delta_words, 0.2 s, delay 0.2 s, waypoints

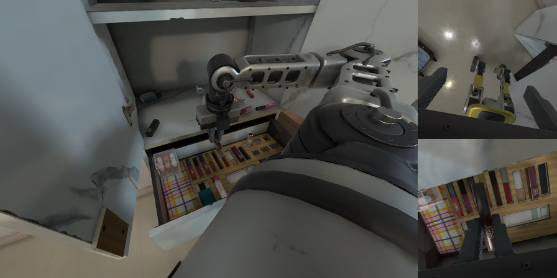R 20 328 335, -4 100 9, 94 1 35, 15. L -371 44 13, 1 100 1, 57 -2 82, 110. Base. Head -50 45. Camera 1314, 0 71 71, 100 0 0

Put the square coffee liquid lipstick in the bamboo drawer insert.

R right 15 down 102 away 17 tipaway 0 close 5 L left 1 tipleft 1 B500500500 E501500
